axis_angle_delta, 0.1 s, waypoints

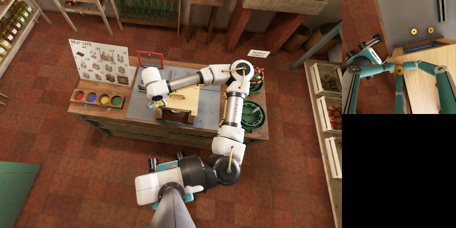R 444 -14 215, -1 0 -100, 45 -89 0, 16, tips 0 -14 199, 13 7 199, -12 7 199. Base. Camera 51 -17 1078, 35 -7 -93, -21 -98 0

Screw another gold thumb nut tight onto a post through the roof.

position: 0.0 0.0 0.0; rotation: 0.01 0.01 -1.00 10.6; gripper: 0.1; thumb: 0.1 1.0 -0.3; index: -1.4 -0.7 -0.5; middle: 1.1 -0.6 -0.4
base: 0.0 0.0 0.0
